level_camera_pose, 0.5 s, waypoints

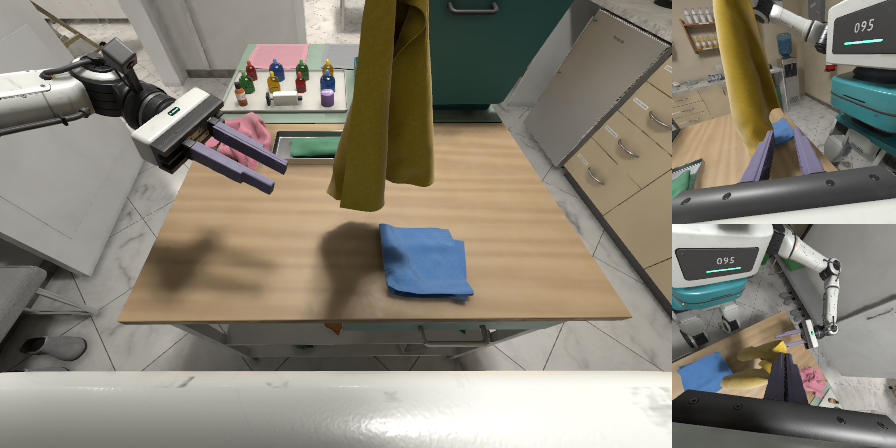R 62 14 294, -63 77 -11, -64 -43 64, 2. L -96 267 278, 88 34 -32, -34 0 -94, 34. Base. Head 0 55. Camera 1310, 0 82 57, 100 0 0
R516504323437577489436457564002 L476567319588534468466500406034 B500500500 E500500

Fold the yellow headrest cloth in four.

L485567315588534468466500406031
